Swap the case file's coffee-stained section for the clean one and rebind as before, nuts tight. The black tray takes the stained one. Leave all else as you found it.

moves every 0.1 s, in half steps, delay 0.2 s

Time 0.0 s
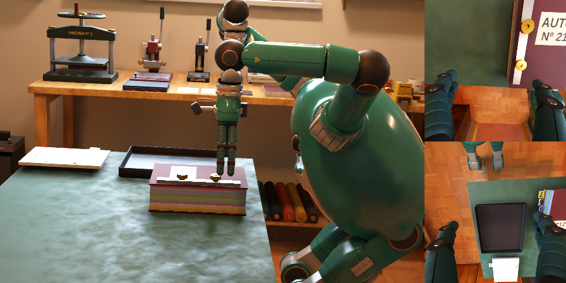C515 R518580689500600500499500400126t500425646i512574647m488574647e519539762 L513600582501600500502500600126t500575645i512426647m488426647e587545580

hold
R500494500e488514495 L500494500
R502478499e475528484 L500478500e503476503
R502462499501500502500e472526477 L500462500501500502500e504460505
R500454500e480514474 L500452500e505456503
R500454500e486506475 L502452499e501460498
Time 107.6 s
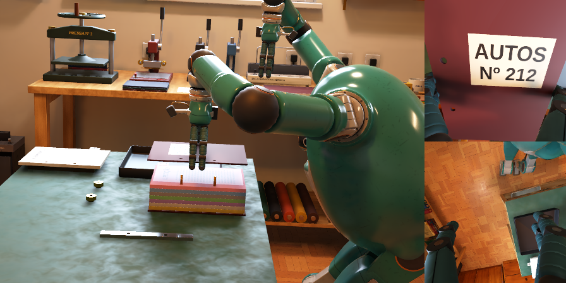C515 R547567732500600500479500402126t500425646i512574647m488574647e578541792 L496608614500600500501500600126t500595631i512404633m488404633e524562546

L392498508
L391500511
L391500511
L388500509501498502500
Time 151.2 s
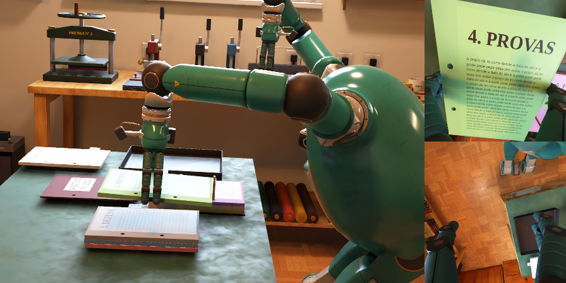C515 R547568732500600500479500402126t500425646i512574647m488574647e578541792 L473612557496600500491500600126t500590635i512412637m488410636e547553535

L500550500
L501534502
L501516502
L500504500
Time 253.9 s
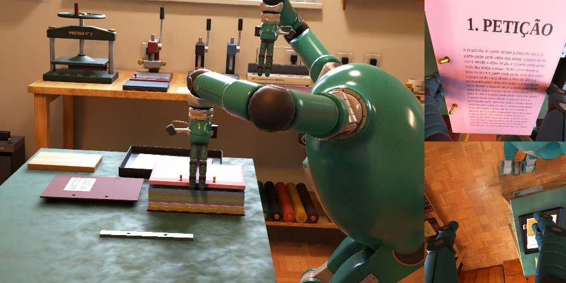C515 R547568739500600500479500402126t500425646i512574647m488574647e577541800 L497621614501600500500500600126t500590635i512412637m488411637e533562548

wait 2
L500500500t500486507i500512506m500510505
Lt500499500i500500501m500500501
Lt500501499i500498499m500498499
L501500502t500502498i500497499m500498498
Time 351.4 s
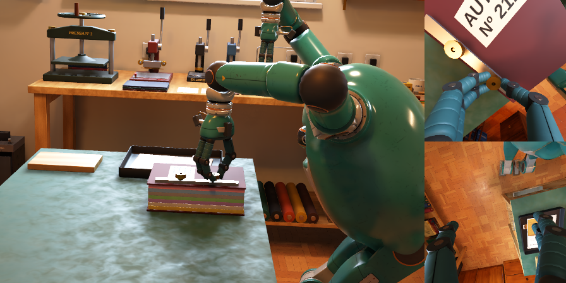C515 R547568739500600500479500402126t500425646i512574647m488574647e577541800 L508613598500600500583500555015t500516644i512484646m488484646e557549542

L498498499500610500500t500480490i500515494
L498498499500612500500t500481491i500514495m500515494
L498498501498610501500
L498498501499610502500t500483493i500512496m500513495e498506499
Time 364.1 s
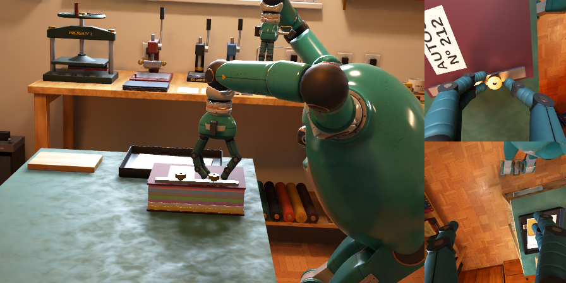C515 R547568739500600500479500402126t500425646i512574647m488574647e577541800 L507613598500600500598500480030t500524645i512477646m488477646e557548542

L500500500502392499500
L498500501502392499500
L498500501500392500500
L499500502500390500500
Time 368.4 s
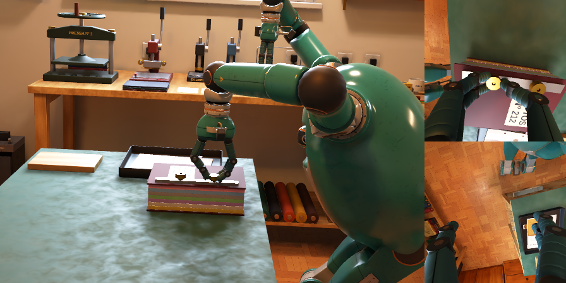C515 R547568739500600500479500402126t500425646i512574647m488574647e577541800 L506614598500600500400500500014t500515644i512485645m488484646e556550541

L501498502500562500500
L501498502500524500500
hold
hold
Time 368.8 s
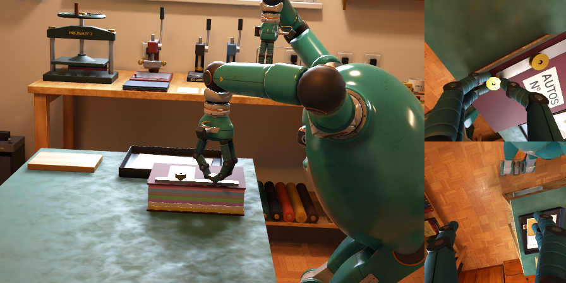C515 R547568739500600500479500402126t500425646i512574647m488574647e577541800 L506614598500600500416500554014t500516644i512485645m488484646e556550541

hold
hold
L501496502501502502500
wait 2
Lt500483493i500513495m500514495
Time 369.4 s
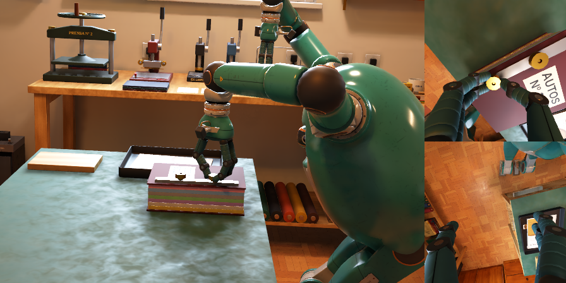C515 R547568739500600500479500402126t500425646i512574647m488574647e577541800 L506614598500600500416500554014t500515644i512485646m488484646e556550541

L501494502t500501500i500501500m500501500
Lt500501500i500499500m500499500
Lt500502500i500498500m500498500
Lt500503499i500497499m500497499
Lt500508500i500492500m500493500
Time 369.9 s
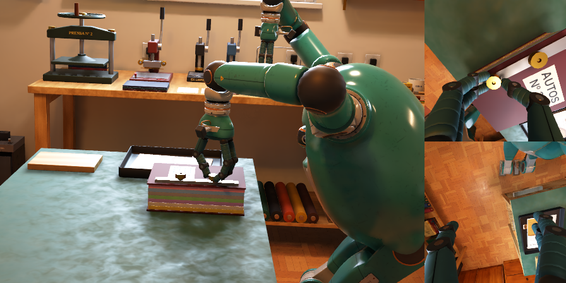C515 R547567739500600500479500402126t500425646i512574647m488574647e577541800 L507613598500600500416500555019t500518645i512482646m488481647e556550541

Lt500509501i500490500m500491500
Lm500493500
Lt500504500i500496500
Lt500502500m500499500
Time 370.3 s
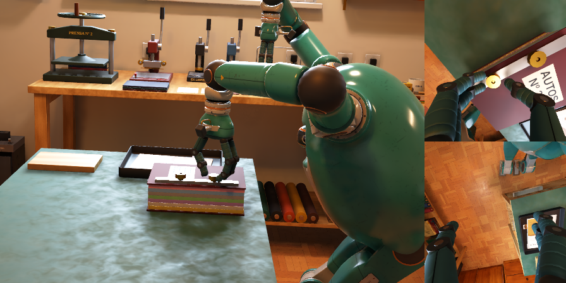C515 R547568739500600500479500402126t500425646i512574647m488574647e577541800 L506613598500600501416500555035t500526645i512474646m488474646e556550541

hold
hold
hold
Lt500501500
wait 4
L499500498
hold
hold
hold
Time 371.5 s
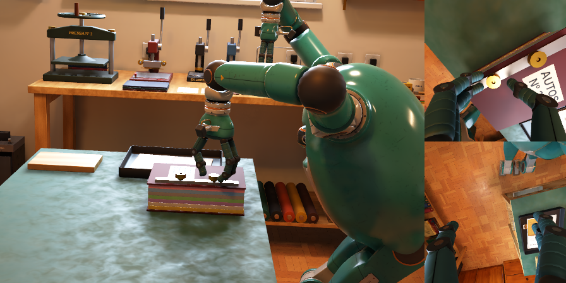C515 R547568739500600500479500402126t500425646i512574647m488574647e577541800 L506613598500600500416500555040t500529645i512472646m488472646e556550541

L500496500t500509500i500491500m500491500
L502490499500496500500t500517500i500483500m500482500
L500482500500480500500t500524500i500476500m500475500
L500476500500460500500t500527500i500473500m500473500
L500468500500434500500t500527500i500472500m500472500e498504499
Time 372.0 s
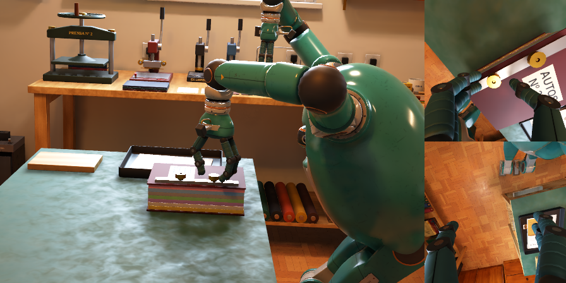C515 R547568739500600500479500402126t500425646i512574647m488574647e577541800 L507612598500600500416500554055t500537645i512465646m488465647e556549541

L500460500502414499500t500523500i500477500m500478500e498506499
L500456500502406499500t500513499
L500452500499404498500t500506499
L500450500500404500500t500501500
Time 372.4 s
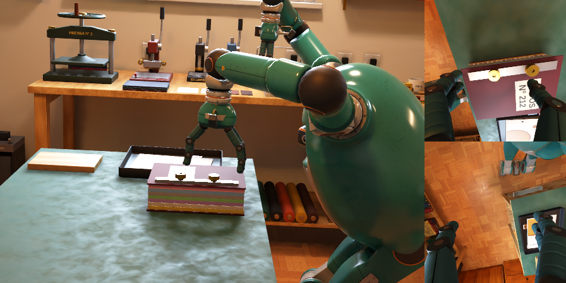C515 R547568739500600500479500402126t500425646i512574647m488574647e577541800 L506605598500600501401500512122t500570646i512431647m488431647e556550541

L500448500502404499500
L499450498502404499500
L500456500500404500500
L500464500500404500500
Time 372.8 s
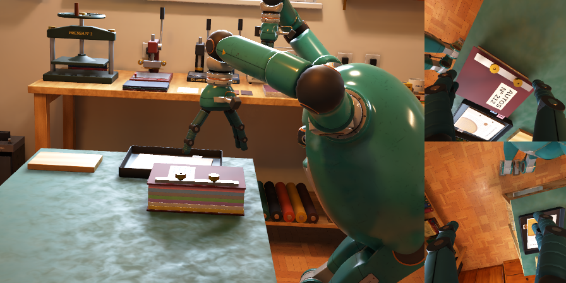C515 R547568739500600500479500402126t500425646i512574647m488574647e577541800 L507594598500600500417500444126t500575645i512426647m488426647e555550542

L500472500502408499500
L500480500502424499500
L500486500499444498500
L500494500499470498500
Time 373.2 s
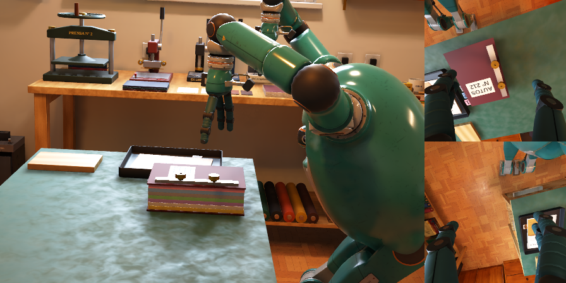C515 R547568739500600500479500402126t500425646i512574647m488574647e577541800 L506586598500600500473500404126t500575646i512426647m488426647e553549542

L500498500500490500500
hold
hold
hold
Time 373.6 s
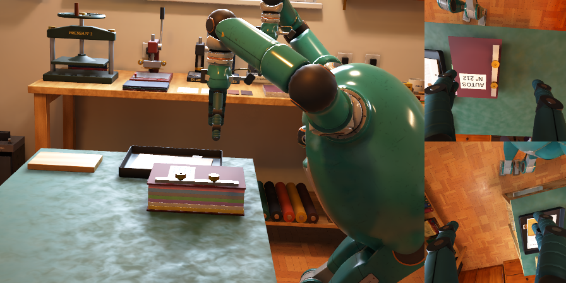C515 R547568739500600500479500402126t500425646i512574647m488574647e577541800 L506584598500600500499500400126t500575646i512426647m488426647e552549543

hold
hold
hold
hold
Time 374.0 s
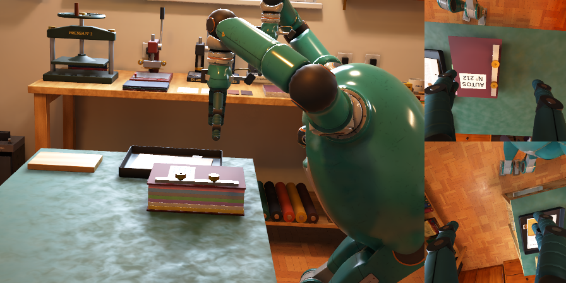C515 R547568739500600500479500402126t500425646i512574647m488574647e577541800 L506584598500600500499500400126t500575646i512426647m488426647e552549543

hold
hold
hold
hold
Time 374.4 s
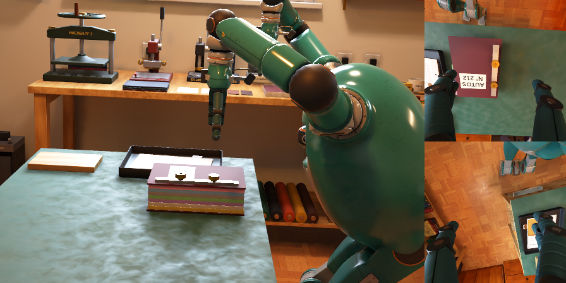C515 R547568739500600500479500402126t500425646i512574647m488574647e577541800 L507584598500600500499500400126t500575646i512426647m488426647e552549543

done
